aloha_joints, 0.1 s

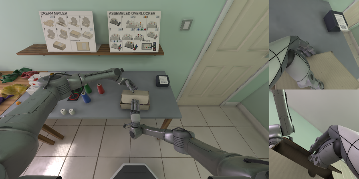R joints 31 9 -78 50 -107 -105 134, 558 5 883, 96 -3 29, -29 1 96, 0, tips 17 42 134, 25 56 135, 6 58 134, -12 56 131. L joints 67 35 -76 71 115 -43 46, 688 0 876, -53 -69 -49, -81 25 53, 83, tips 11 -3 134, 25 -101 135, 7 -104 135, -11 -107 131. Torso joints 750. Base. Head 0 46. Camera 134 1 1449, 69 0 -72, 0 -100 0
[1.175, 0.611, -1.320, 1.246, 2.004, -0.758, 0.795, 0.80, 0.011, -0.003, 0.134, 0.025, -0.101, 0.135, 0.007, -0.104, 0.135, -0.011, -0.107, 0.131, 0.545, 0.165, -1.364, 0.871, -1.864, -1.833, 2.336, 0.00, 0.017, 0.042, 0.134, 0.025, 0.056, 0.135, 0.006, 0.058, 0.134, -0.012, 0.056, 0.131, 0.750, 0.000, 0.000, 0.000, 0.002, 0.801]

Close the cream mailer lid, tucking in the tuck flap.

[1.169, 0.613, -1.327, 1.259, 2.005, -0.756, 0.801, 0.85, 0.009, 0.001, 0.133, 0.025, -0.099, 0.135, 0.006, -0.101, 0.135, -0.011, -0.099, 0.132, 0.548, 0.161, -1.353, 0.857, -1.842, -1.812, 2.345, 0.00, 0.019, 0.058, 0.127, 0.023, 0.047, 0.131, 0.006, 0.053, 0.132, -0.012, 0.054, 0.130, 0.749, 0.000, 0.000, 0.000, 0.002, 0.801]
